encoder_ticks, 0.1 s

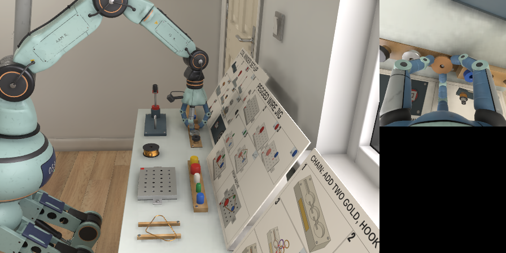R joints -14 35 85 -4 48 -59, 524 141 779, 0 0 -100, 25 97 0, 37, tips 0 -27 146, 23 13 145, -22 13 145. Torso joints 156. Base. Camera 422 -1190 1357, 6 91 -40, 100 -6 2
1883,2452,3020,2006,2598,1377,37,0,-27,146,23,13,145,-22,13,145,156,0,0,2048

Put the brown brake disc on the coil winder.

1884,2451,3020,2006,2598,1377,22,0,-17,142,9,5,139,-10,5,139,156,0,0,2048
